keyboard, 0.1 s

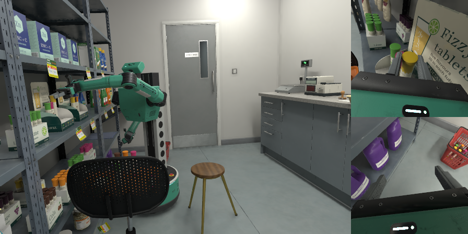R -556 638 2294, -34 57 75, 77 -29 57, 110. L -760 70 1381, -37 25 -89, -92 0 39, 33. Base. Camera 1170, -1 17 99, 100 5 0

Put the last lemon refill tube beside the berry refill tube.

L> x5
